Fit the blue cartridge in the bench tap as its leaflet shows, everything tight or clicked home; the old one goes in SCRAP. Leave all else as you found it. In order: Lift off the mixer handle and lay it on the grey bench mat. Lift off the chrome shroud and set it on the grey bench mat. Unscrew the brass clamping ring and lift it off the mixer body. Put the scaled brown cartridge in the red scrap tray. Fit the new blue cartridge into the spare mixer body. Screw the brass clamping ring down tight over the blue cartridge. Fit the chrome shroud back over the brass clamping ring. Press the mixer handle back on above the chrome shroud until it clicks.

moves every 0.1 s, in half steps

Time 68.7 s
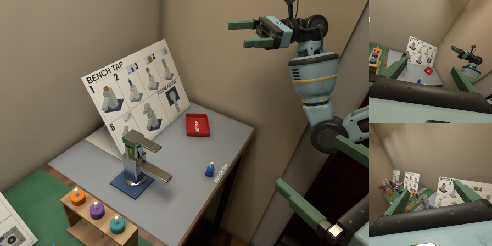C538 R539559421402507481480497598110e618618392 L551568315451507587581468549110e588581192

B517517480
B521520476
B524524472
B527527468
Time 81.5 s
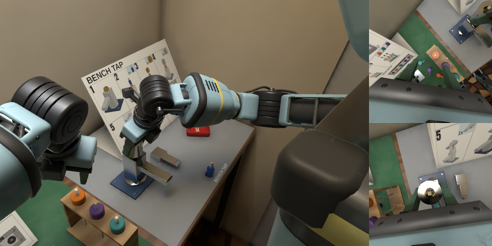C538 R475630381471593520554499584049e564595387 L450607333481595525598518506062e436560245

R502440501
R505428504
R513428512500502500500
R538452535498506499500
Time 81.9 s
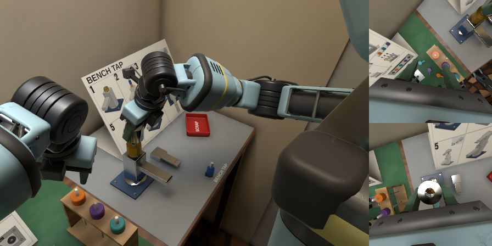C538 R477616382470593520555499584049e563589390 L450607332481595525598518506062e436560245

R563486557498510499500
R572528563498510499500
R570556561500510500500e579536522
R568572556500512500500
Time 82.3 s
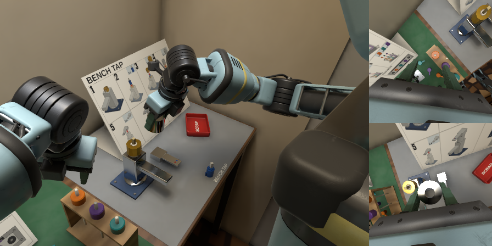C538 R491620394472594521561500579049e578593397 L450607333481595525598518506062e436560245

R565574551500512500500
R565576549500510500500
R567576550500510500500 L503500505
R570574548500510500500 L514506525495500496500
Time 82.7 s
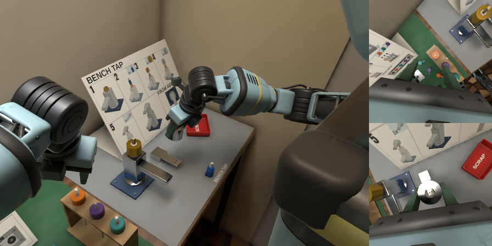C538 R506636405474594523567500574049e595599399 L450607333481595525598518506062e436560245

R572570549500508500500 L528510549491500494500
R574568549500508500500 L537514570489498493500
R572562547500508500500 L542516580488498492500
R553560533502506501500 L546516583488500491500
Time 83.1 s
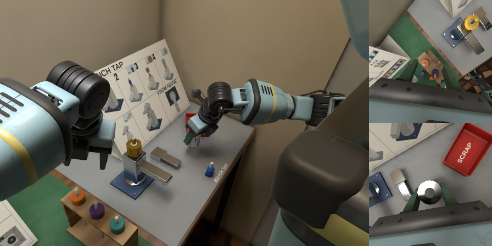C538 R522651416475594525572500570049e612602398 L457610347486597517599513506062e440562264

R528556518 L546516583488500491500
R511546505501502498500 L544518582488500491500
R502532501 L544518582488500491500
R501518498500500500500 L544516582488500491500
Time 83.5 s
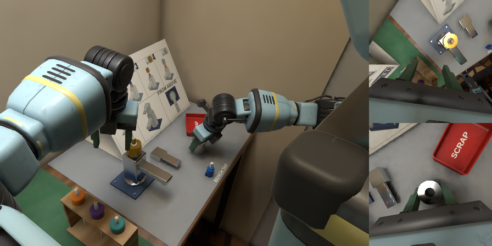C538 R526661418476594526573499568049e615604396 L467614365494600508600506505062e450563286

L543514578490500491500
L538512566492500492500
L527510551493500494500
L513504527
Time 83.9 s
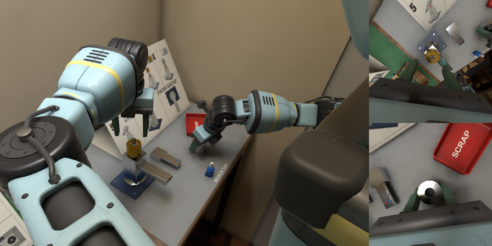C538 R526661418476593526573500569049e615604396 L476617379500600500600500505062e464564302

R500502500500500500524
hold
L498500501
L499500502
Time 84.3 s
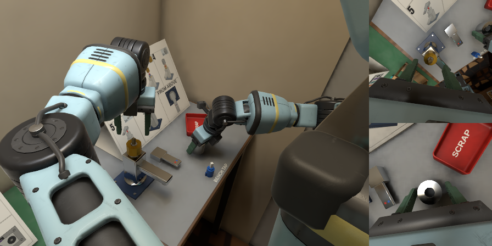C538 R526662418476593526573500569073e615604396 L476617380500600500600500505062e465564303

hold
hold
R500500500
hold
hold
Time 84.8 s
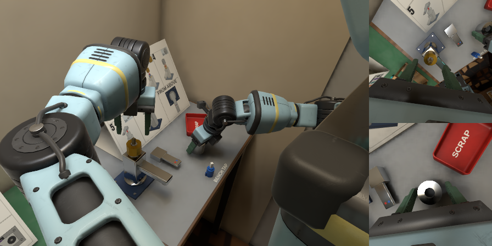C538 R526662418476593526573500569073e615604396 L476617380500600500600500505062e465564303

R500466500 L501528498500504500500e500508500
R497430503 L501556496500506500500e501522498
R484412521 L501562496500506500500
R471412538 L501554498
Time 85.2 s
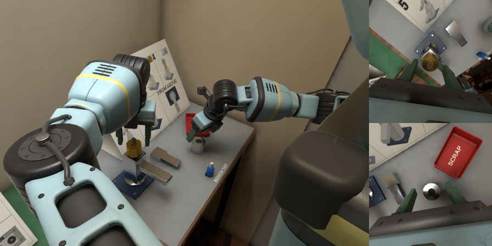C538 R524647421476593526573500569073e614600399 L476628379500600500600500501062e465568303

R460414549498502499500 L500544500500502500500
R457418550 L500538500
R463432544 L500520500
R472448534 L500506500
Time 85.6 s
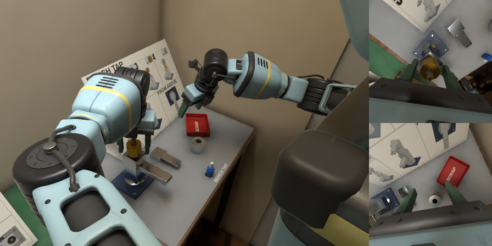C538 R515631431476594525573500568073e604593403 L476634379500600500600500500062e467572303

R485470519501500498500
hold
hold
hold
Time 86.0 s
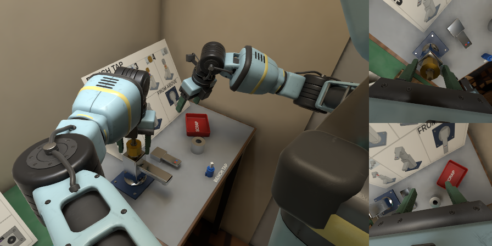C538 R514628432477594526573500568073e601591404 L476634379500600500600500500062e467572303

L500500500500500500460
L500500500500500500460
L500500500500500500460
L500500500500500500460
